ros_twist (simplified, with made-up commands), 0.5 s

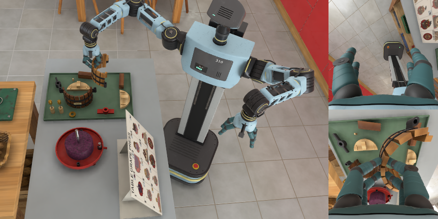R 270 -583 223, -1 1 -100, -46 89 1, 5, tips 19 -9 130, 19 11 131, -19 10 131, -19 -10 130. L 489 228 412, 0 0 -100, 0 -100 0, 112, tips 19 66 131, 19 -66 131, -19 -66 131, -19 66 131. Base. Camera 1286 122 1453, -59 -16 -79, -39 91 11

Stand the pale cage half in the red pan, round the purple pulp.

right_twist: {linear: {x: 0.125, y: -0.151, z: 0.097}, angular: {x: 0.05, y: 0.02, z: -0.26}}
right_gripper: {position: 0.000}
right_thumb: {thumb_x: 0.000, thumb_y: 0.000, thumb_z: 0.000}
right_index: {index_x: 0.000, index_y: 0.000, index_z: 0.000}
right_middle: {middle_x: 0.000, middle_y: 0.000, middle_z: 0.000}
right_ring: {ring_x: 0.000, ring_y: 0.000, ring_z: 0.000}
left_twist: {linear: {x: 0.001, y: -0.001, z: 0.000}, angular: {x: 0.00, y: 0.00, z: 0.00}}
left_gripper: {position: 0.112}
left_thumb: {thumb_x: 0.000, thumb_y: 0.000, thumb_z: 0.000}
left_index: {index_x: 0.000, index_y: 0.000, index_z: 0.000}
left_middle: {middle_x: 0.000, middle_y: 0.000, middle_z: 0.000}
left_ring: {ring_x: 0.000, ring_y: 0.000, ring_z: 0.000}
cmd_vel: {linear: {x: 0.000, y: 0.000}, angular: {z: 0.000}}
